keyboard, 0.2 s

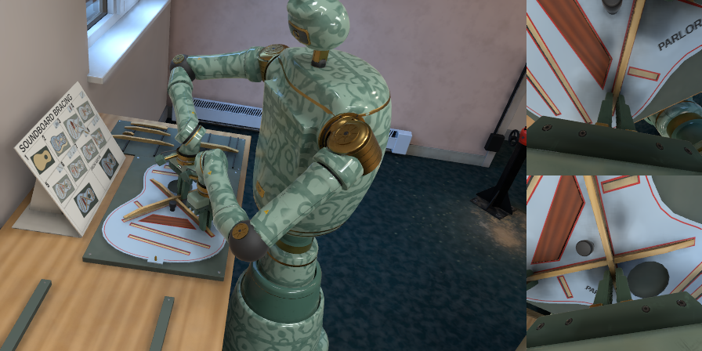R -116 902 1210, -5 100 -4, -68 -1 73, 8. L -32 907 1081, 0 100 0, 74 0 67, 8. Base. Camera 940, 8 55 83, 99 -15 0

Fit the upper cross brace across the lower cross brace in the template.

R> a1 f2 s1 i1 l1 x8 L> x8
